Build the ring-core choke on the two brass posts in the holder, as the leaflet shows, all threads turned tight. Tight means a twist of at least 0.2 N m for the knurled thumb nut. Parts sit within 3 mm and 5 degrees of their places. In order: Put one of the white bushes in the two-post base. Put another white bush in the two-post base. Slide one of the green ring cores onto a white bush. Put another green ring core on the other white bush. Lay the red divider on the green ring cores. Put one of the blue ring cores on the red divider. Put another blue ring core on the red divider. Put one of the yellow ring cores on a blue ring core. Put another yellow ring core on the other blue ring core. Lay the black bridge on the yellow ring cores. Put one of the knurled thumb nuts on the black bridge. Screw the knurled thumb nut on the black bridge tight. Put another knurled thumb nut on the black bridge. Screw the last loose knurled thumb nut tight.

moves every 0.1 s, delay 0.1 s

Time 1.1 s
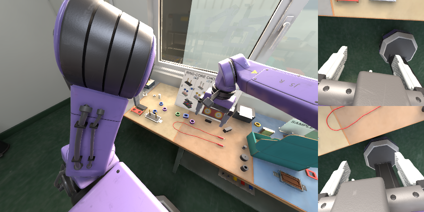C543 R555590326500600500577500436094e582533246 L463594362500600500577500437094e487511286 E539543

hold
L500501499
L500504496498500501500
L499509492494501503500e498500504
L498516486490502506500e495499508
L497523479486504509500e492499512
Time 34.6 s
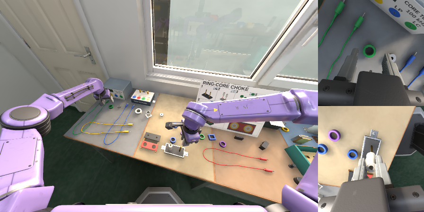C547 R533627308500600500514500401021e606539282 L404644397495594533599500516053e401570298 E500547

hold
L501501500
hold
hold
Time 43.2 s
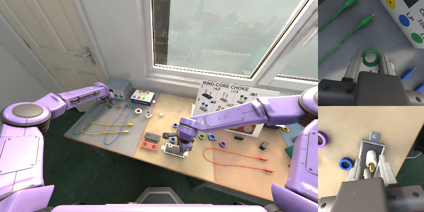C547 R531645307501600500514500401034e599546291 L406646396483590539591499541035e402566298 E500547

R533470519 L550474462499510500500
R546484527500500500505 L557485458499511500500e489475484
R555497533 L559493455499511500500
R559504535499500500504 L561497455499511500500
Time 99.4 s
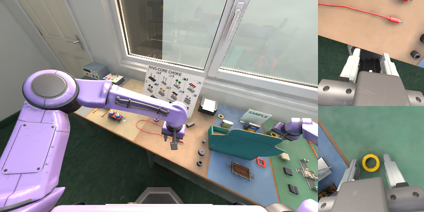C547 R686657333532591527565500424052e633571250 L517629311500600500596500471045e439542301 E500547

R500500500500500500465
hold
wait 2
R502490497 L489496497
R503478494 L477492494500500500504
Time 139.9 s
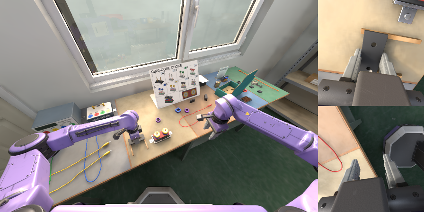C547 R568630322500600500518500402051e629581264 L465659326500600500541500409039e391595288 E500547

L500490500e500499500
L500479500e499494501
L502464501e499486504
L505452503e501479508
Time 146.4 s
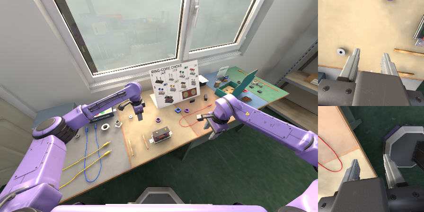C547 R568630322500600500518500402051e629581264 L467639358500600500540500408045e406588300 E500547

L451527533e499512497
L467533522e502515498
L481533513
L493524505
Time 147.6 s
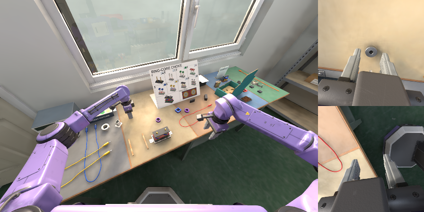C547 R568630322500600500518500402051e629581264 L449654371500600500540500408042e406594299 E500547

L501516500
hold
hold
L500501500500500500460
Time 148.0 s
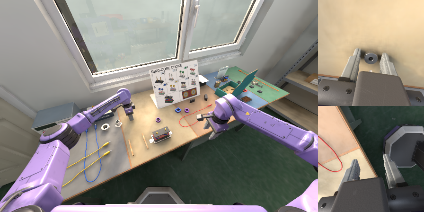C547 R568630322500600500518500402051e629581264 L449659371500600500540500408042e407595298 E500547

L500500500500500500460
L500500500500500500466
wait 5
L500489500e499499500
L500477499e496493500
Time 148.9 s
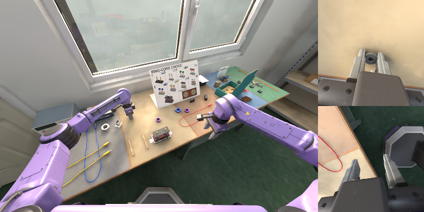C547 R568630322500600500518500402051e629581264 L449659371500600500540500408024e407595298 E500547

L502461498e494486501
L507450495500498500500e494481502
L517450487500487500500
L527456479500474500500
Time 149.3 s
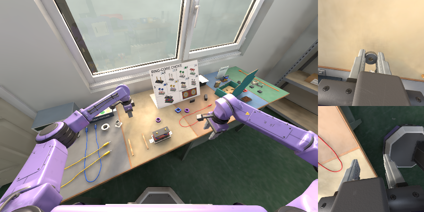C547 R568630322500600500518500402051e629581264 L450650370500600500541500409024e406592299 E500547

L539467470500464500500
L547475464499460500500e501480504
L552482459499457500500e506484506
L554486458499456500500e511484508
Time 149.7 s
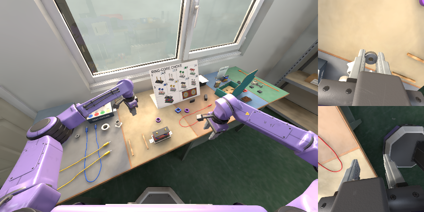C547 R568630322500600500518500402051e629581264 L460638363500600501567501426024e404585299 E500547

L555488457499454500500e514483509
L555488457499454499500e517481510
L555489457499457499500e521480511
L554490458500460499500e523480511
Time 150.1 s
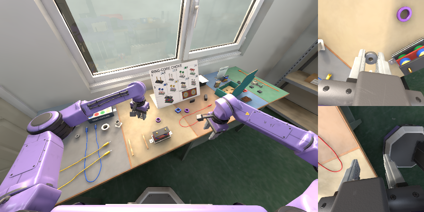C547 R568630322500600500518500402051e629581264 L477633349499600500594501466024e408580302 E500547

L549495462500461500500e525481510
L541501468500462500500e522483508
L527509478500472500500e517494506
L515515487499483499500
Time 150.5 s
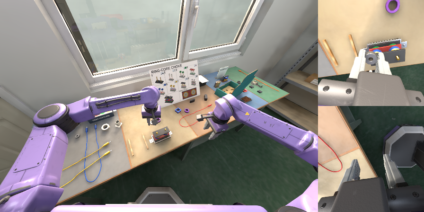C547 R568630322500600500518500402051e629581264 L493631337499600501600501510024e415574305 E500547

L506514494
hold
hold
hold
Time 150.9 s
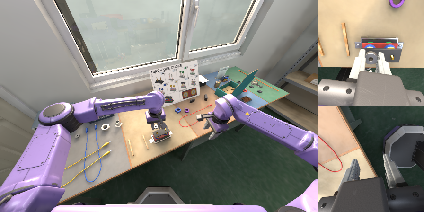C547 R568630322500600500518500402051e629581264 L497635334500600500597500524024e418575306 E500547

hold
L500500500
L500500499
L502502494
L503505489
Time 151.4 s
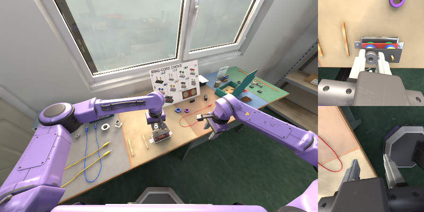C547 R568630322500600500518500402051e629581264 L497636334500600500597500524024e418575306 E500547

L504507486
L503508486
L502507490
hold
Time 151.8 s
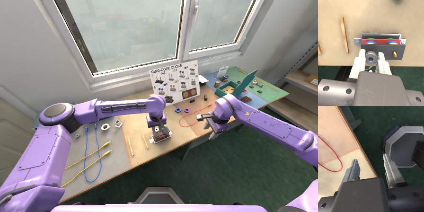C547 R568630322500600500518500402051e629581264 L498638330500600500597500524024e418575306 E500547

hold
hold
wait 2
L500502500
L500504500
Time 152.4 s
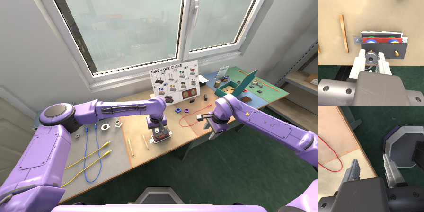C547 R568630322500600500518500402051e629581264 L498639329500600500597500524024e418575306 E500547

L500506500501500501500
L500507500
L500507500e501507500
L500507500500500500500
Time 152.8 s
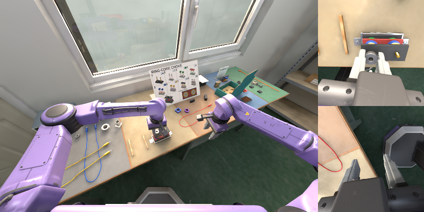C547 R568630322500600500518500402051e629581264 L498641329499600500597500524024e418576306 E500547

hold
hold
hold
hold
L500503500500523500500
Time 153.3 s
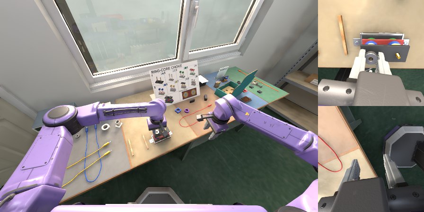C547 R568631322500600501518500402051e629582264 L498642329500600500597500524024e418578306 E500547

L500503500500545500500e499513499
L500503500500564500500e498520498
L500503500500571500500
L500503500500573500500e501521498
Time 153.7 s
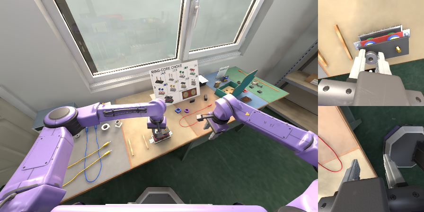C547 R568630322500600500518500402051e629581264 L498642329500600500599500488024e418580306 E500547

L500503500500574501500e500522497
L500503500499575501500
L500503500500575501500e503522497
L501503500500575501500
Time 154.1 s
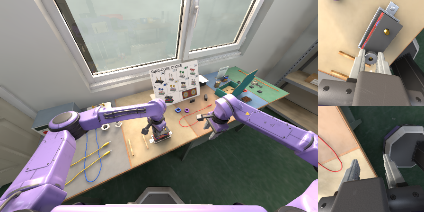C547 R568630322500600500518500402051e629581264 L498642329500600500561500421024e418586305 E500547

L501503500500575500500e503522496
L501503500499575500500e503523495
L501503500499575500500
L500503499500575500500e504522495
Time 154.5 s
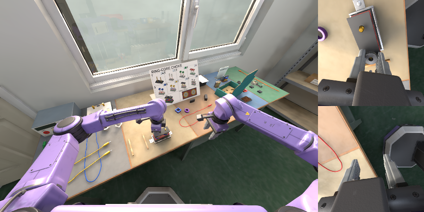C547 R568630322500600500518500402051e629581264 L498642329500600500484500401024e418592304 E500547

L500503499500575500500e504522494
L500503499500575501500e505523494
L500503499500575501500
L500503499500575501500e506522493
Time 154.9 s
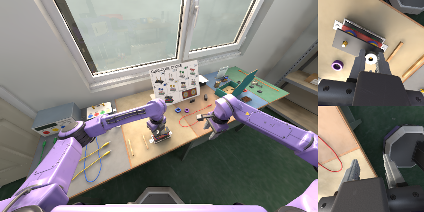C547 R568630322500600500518500402051e629581264 L498642329500600501418500443024e419598302 E500547

L500503499499575501500
L500503499499575501500e508522492
L500503499499575501500
L500503499499575501500e508520492
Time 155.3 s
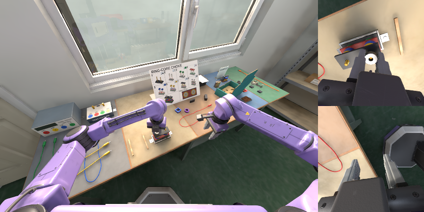C547 R568630322500600500518500402051e629581264 L498642329500600501402500521024e421604301 E500547

L500503499500575500500e505513495
L499503499500575500500
L499503499500567500510e500503499
L499503500500529500509
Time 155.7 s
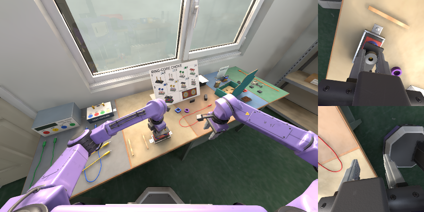C547 R568630322500600500518500402051e629581264 L498642329500600501448500585024e423608299 E500547

L499502500500485500500e495489504
L500500500500450500500
L500500500500432500500e494481507
L500500500500426500500
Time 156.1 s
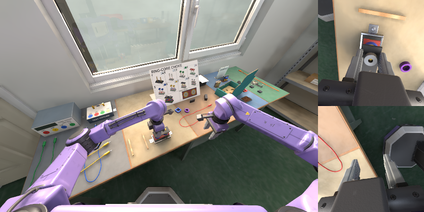C547 R568630322500600500518500402051e629581264 L498643329500600500454500589033e422606300 E500547

L500500500500424500500e494482506
L500500500500424499500
L500500500500424499500e495483505
L500500500500424500500e496482505
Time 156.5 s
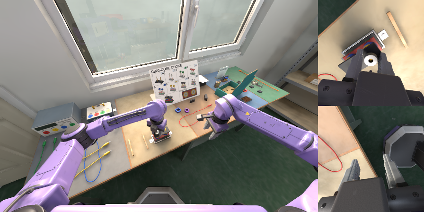C547 R568630322500600500518500402051e629581264 L498643329500600500404499527033e420600302 E500547

L500500500500423500500
L499500500500423500500e496481504
L499500500500423500500
L499500500500424500500e497484503
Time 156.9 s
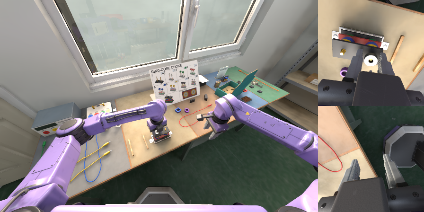C547 R568630322500600500518500402051e629581264 L498643329500600500415500447033e418593304 E500547

L500500500500424500500
L500500500500424500500e499483503
L500500500500423500500
L500500500500423500500e498482502
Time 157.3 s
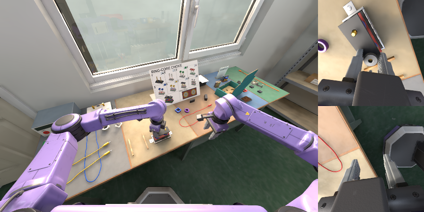C547 R568630322500600500518500402051e629581264 L498643329499600500482500402033e418588305 E500547

L500500500501423499500
L500500500501424499500e500482502
L500500500500424500500e501481502
L500500500500423500500e503483502
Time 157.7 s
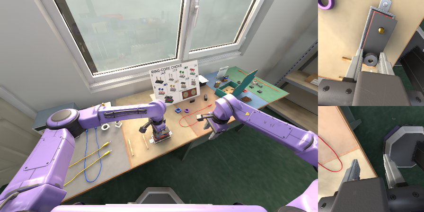C547 R568630322500600500518500402051e629581264 L498643329500600501562501421033e418581306 E500547

L500500500500423500500
L500500500500423499500e503479501
L500500500500427499500e501479500
L500500499500447499500
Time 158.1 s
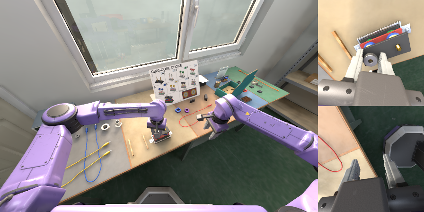C547 R568630322500600500518500402051e629581264 L498643329499600500600501493033e419575306 E500547

L500500499500469500500
hold
L500500500500496500500
hold
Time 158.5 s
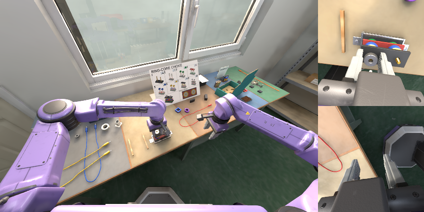C547 R568630322500600500518500402051e629581264 L498643329500600500592500539033e419571306 E500547

hold
L500500500500524500467e498509500
L500500500500547500500e497516500
L499500500500565500500e496521499
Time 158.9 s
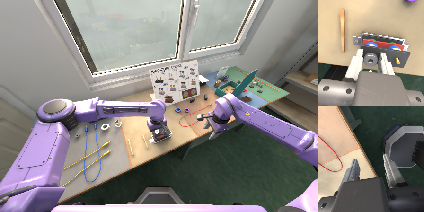C547 R568630322500600500518500402051e629581264 L498643329500600500594500535033e419571306 E500547

L499500500500573500500
L499500500500575501500e499521499
L500500500500576501500
L500500500500576501500e499522498
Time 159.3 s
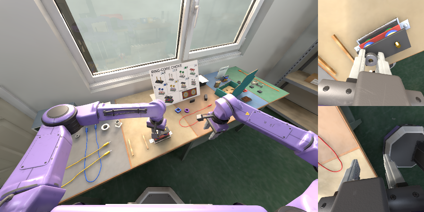C547 R568630322500600500518500402051e629581264 L498643329500600500593500463025e418578306 E500547

L500500500500577500500
L500500500500577500500e499522497
L500500500500577500500
L500500500500577500500e501520497
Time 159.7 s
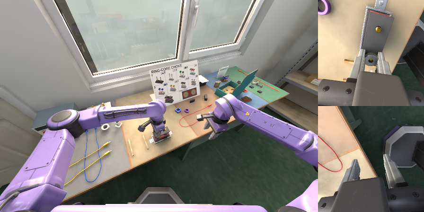C547 R568630322500600500518500402051e629581264 L498643329500600500534500406025e418584305 E500547

L500500500500576501500e503520497
L500500499500576501500
L500500499500577500500e503521496
L500500499500577500500
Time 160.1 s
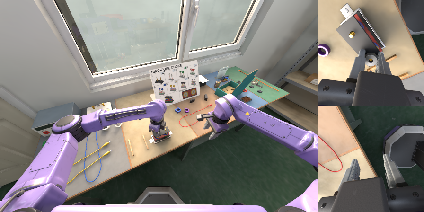C547 R568630322500600500518500402051e629581264 L498643329500600500454500411025e418590304 E500547

L500500500500577500500e503521495
L500500500500576500500e504520495
L500500500500576500500e505521494
L500500500500577501500
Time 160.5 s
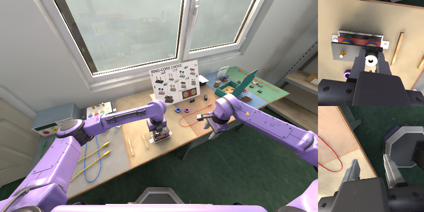C547 R568630321500600500518500402051e629581264 L498643329500600500403500476025e419596303 E500547

L500500500500577501500e506520494
L500500500500577501500
L500500500500576500500e507521493
L499500500500576500500
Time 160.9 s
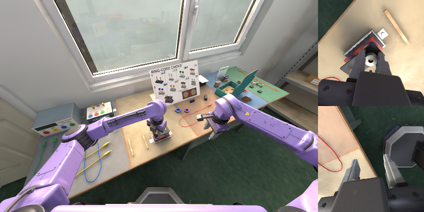C547 R568630322500600500518500402051e629581264 L498643329500600500417500556025e420602301 E500547

L499500500500569500510e507519493
L499500499500531500508
L500500499500486500500e499498501
L500500500500449500500
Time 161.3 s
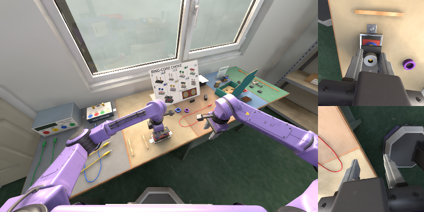C547 R568630322500600500518500402051e629581264 L498643329500600500474500597033e422608299 E500547

L500500500500432500500e494483506
L500500500500426500500
L500500500500424500500e495482506
L500500500500423500500
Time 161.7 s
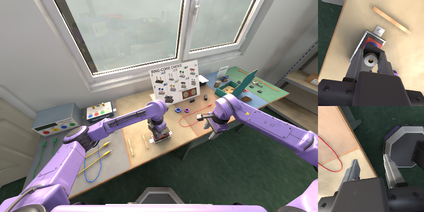C547 R568630322500600500518500402051e629581264 L498643329500600500423500564033e420603301 E500547

L500500500500423500500e495483505
L500500500500423500500
L500500500500424500500e496483504
L499500500500424500500
